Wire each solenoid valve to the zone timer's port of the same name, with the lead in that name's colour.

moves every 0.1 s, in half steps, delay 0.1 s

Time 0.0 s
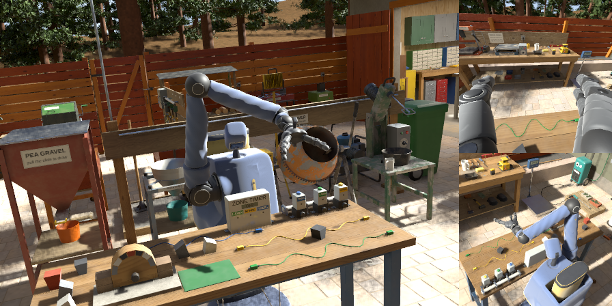C515 R569609653517527405401503483153t500408677i515590678m485590678e460538720

R502498504
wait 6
R502500502
hold
hold
R502496504
R502492504e497494494
R502484504e497486494
R502478502e497480494
R502474502e497474492
R502466504e497468492
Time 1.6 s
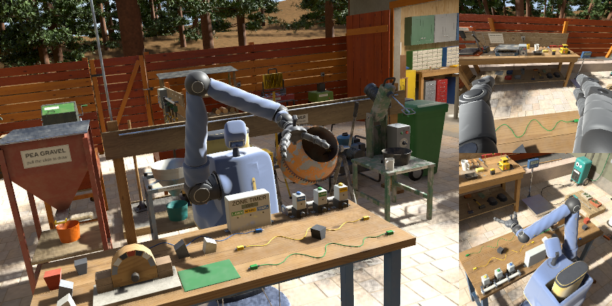C515 R569604652517527405401503483153t500408677i515590678m485590678e460534720

R502460504e497464492
R502454504e495460493
R502452502e493460493
R502450502e493460493
R502458504e495462493
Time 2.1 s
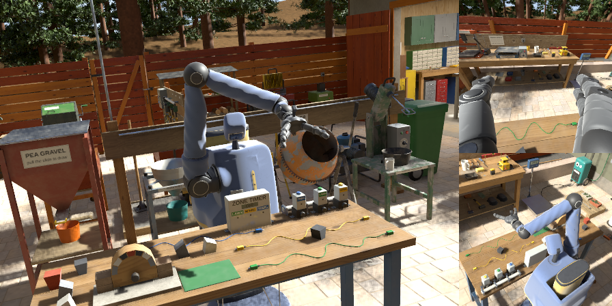C515 R569593652517527405401503483153t500408677i515590678m485590678e459523720

R502460504e497462494
R502462504e497462492
R502460504e497460492
R502458502e497460492
R502456502e495460493
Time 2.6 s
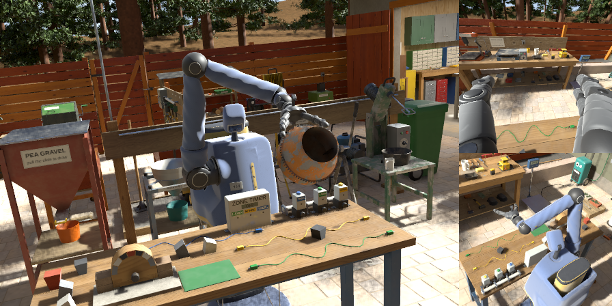C515 R569581653517527405401503483153t500408677i515590678m485590678e459512720

R502460504e497460492
R502458504e497460492
R502456504e495460493
R502456504e495460493
R502460504e497460492
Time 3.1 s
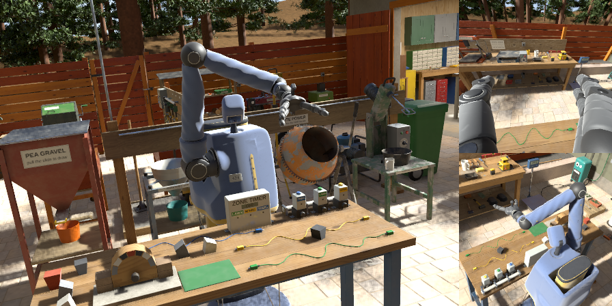C515 R569570653517527405401503483153t500408677i515590678m485590678e459500721

R502458502e497460492
R502458504e497460492
R502458504e497460492
R502458504e495460491
R502456504e495460493
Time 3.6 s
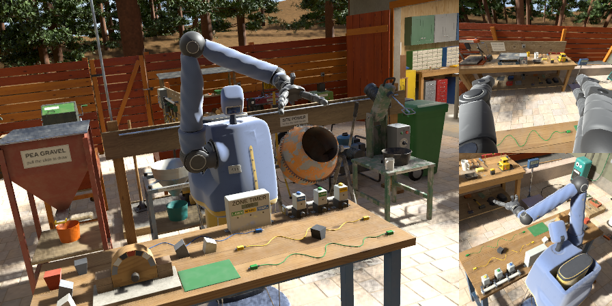C515 R569559652517527405401503483153t500408677i515590678m485590678e459489720

R502458504e497460494
R502456504e497460492
R502458504e497460492
R502462502e497460492
R502458502e497460492
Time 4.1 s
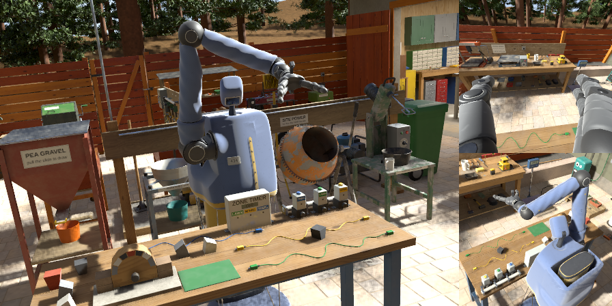C515 R569548653517527405401503483153t500408677i515590678m485590678e459478721

R502456504e495460491
R502458504e497460492
R504456504e497460492
R504458504e497460492
R502458504e495460491
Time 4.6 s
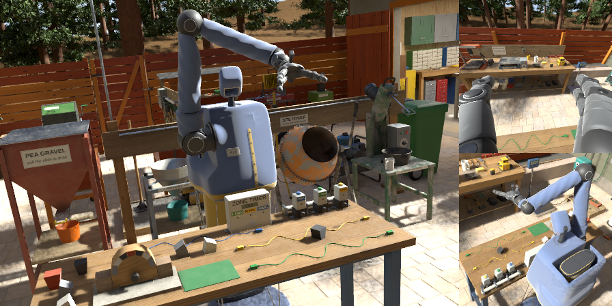C515 R569536652517527405401503483153t500408677i515590678m485590678e459466721

R502456504e495458491
R502456504e495460491
R502458504e495462491
R502460504e495462491
R502460504e497460492
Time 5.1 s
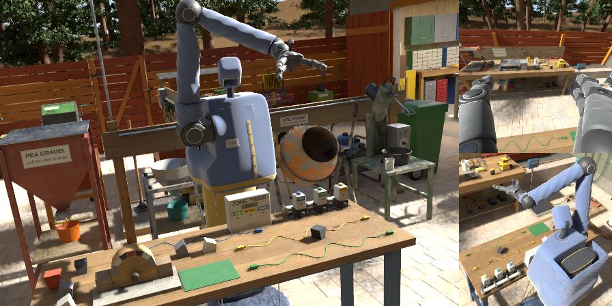C515 R569524652517527405401503483153t500408677i515590678m485590678e459455721

R502458504e497460492
R502458504e497460492
R504464504e499460492
R504470504e501460490
R502476504e499470490
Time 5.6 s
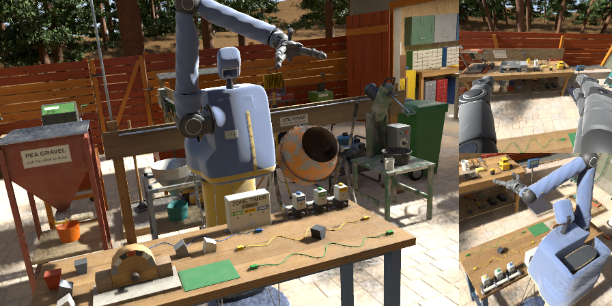C515 R569514652517527405401503483153t500408677i515590678m485590678e460444721

R502482504e497482492
R502488504e495492491
hold
hold
hold
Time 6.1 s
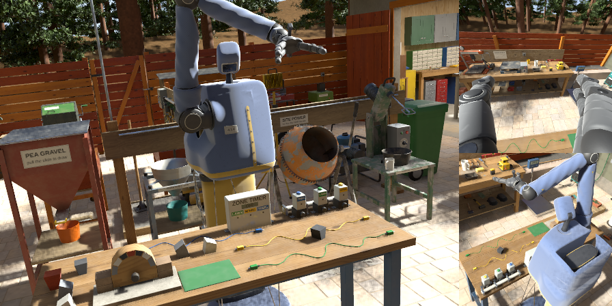C515 R569511652517527405401503483153t500408677i515590678m485590678e460441720

B498500504
B492501514
B485503526
B478504538
B472505549
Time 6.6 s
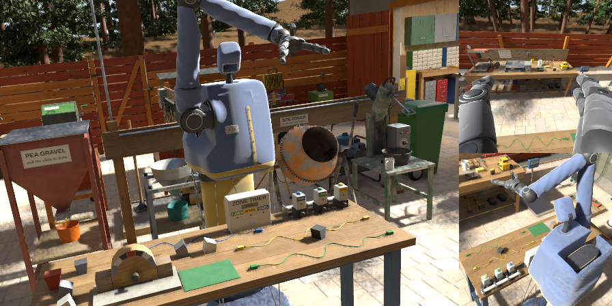C515 R577511664524527407403503476153t500408677i515590678m485590678e463441725

B467505557
B462506565
B459506571
B457505574
B456505576
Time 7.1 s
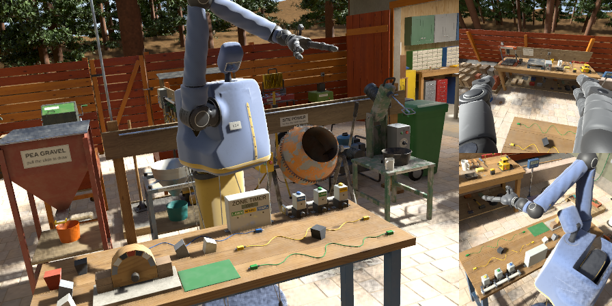C515 R598511710547527416412502452153t500408677i515590678m485590678e472441739

B457506575
B458506572
B462505565
B466505559
B471505549
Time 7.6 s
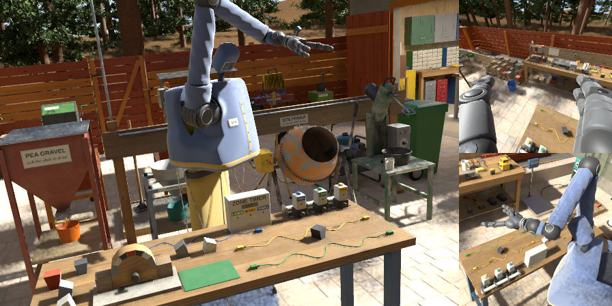C515 R606511762567527431427502431153t500408677i515590678m485590678e478441756

B477504539
B484502528
B491501516
hold
hold
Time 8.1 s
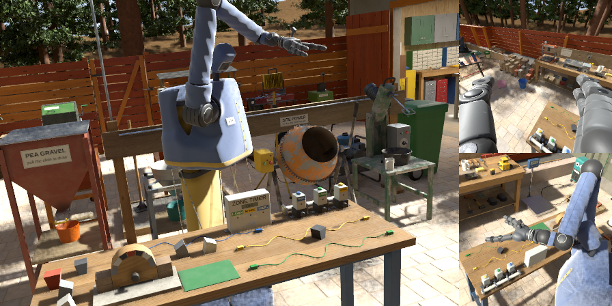C515 R606511780573527437434503425153t500408677i515590678m485590678e479441762

hold
hold
hold
R500514500504504499500t500503500i500497500m500497500e501500510
R507538487511508497500t500512500i500489500m500489500e511502514
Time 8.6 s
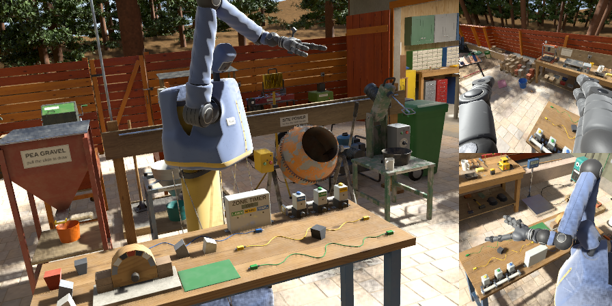C515 R606514778572528436433505426153t500410677i515588678m485588678e479441763

R516560476518512496500i500489500m500489500e520502520
R518578467523516494500t500510499i500490499m500490499e531506517
R517592463527520493500t500508499i500490499m500490499e542510514
R516598459528522492500t500507500i500489500m500489500e544512518
R516600456530522490500t500506500i500488500m500488500e555516501
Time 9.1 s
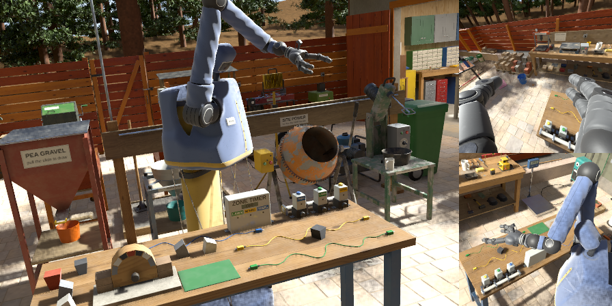C515 R611535768564538433423524441123t500426677i515571678m485571678e488443769

R516602456530524490500t500506500i500488500m500488500e574524475
R517604455530524490500t500507500i500488500m500488500e583530459
R520604455530524490500t500508500i500488500m500488500e582534452
R518600456528524489500t500508500i500488500m500488500e578538448
R518600456530524487500t500509500i500488496m500488496e575542442
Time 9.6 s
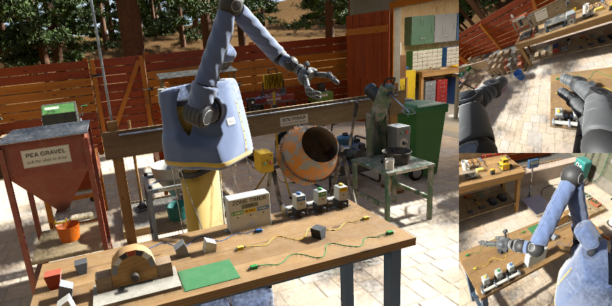C515 R616565754553551432416546469093t500437677i515552678m485552678e509451759

R518602456528522489500t500509500i500488491m500488491e572544436
R518602456528522489500t500510500i500487484m500487484e571548432
R517602455530524490500t500509500i500488486m500488486e567554425
R518602453530524490500t500511493i500489491m500489491e562558421
R520602455528522489500t500512488i500490497m500490497e557562418
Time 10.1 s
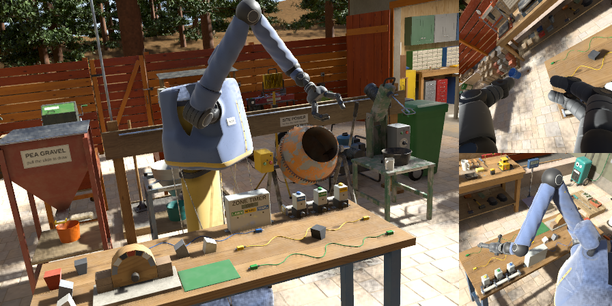C515 R622594741544564437419559503058t500452675i515532661m485532661e527465741

R518600456528522489500t500512485i500494500m500494500e552568408
R516588462525520492500t500512488i500495500m500495500e545574401
R511574466521516493500t500509493i500496500m500496500
R511572469521516493500t500507498
R513584465525520492500t500505500
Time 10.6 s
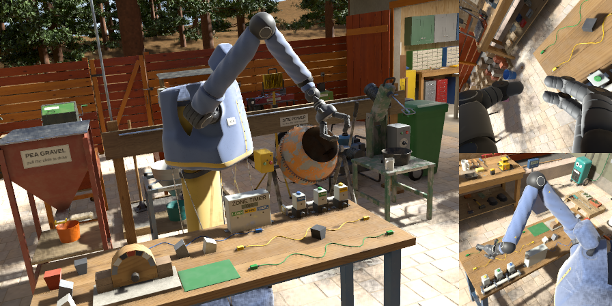C515 R627619729538575446427561532032t500469658i515523660m485523660e538482719

R517596458528522489500t500505500e521578411
R518604453528524489500e517584410
R518604453531524489500t500505498i500497499m500497499e510592402
R518602453531524489500t500501500i500499500m500499500e502594400
R518602453533526487500t500503499i500497499m500497499e494598401
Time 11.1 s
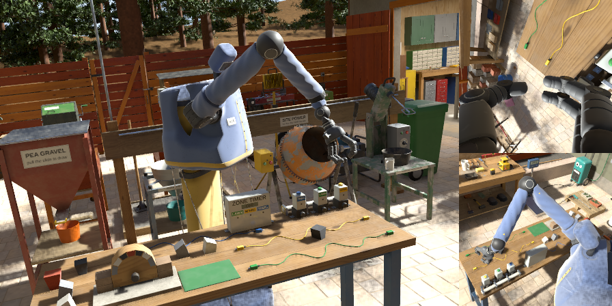C515 R632648716535585460445553564023t500476658i515521660m485521660e542505694

R516602453533526487500t500500501i500501501m500501501e486602404
R516600453533524487500e477604407
R517592458530524487500
R514582463527522487500i500501500m500501500
R511564472523516489500e462606419
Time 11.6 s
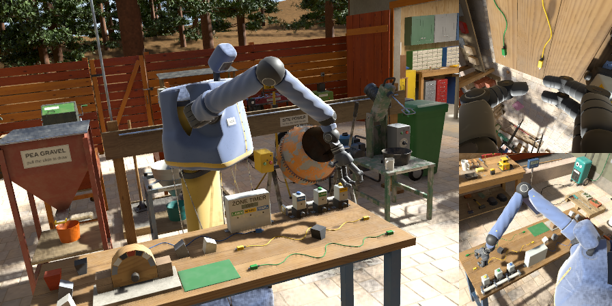C515 R637676704536590477468536588024t500476659i515522660m485522660e537531672

R510550479518512490500e458616421
R506534483513510493500e465592442
R503522492508506497500e476560465
R503506500503502497500
hold
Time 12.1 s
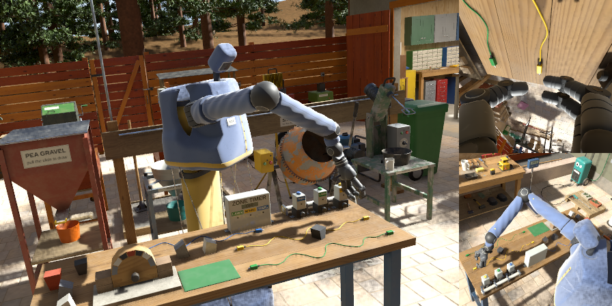C515 R639685699539591483477527594024t500476659i515522660m485522660e530550659

R499496504
hold
hold
hold
R500496506
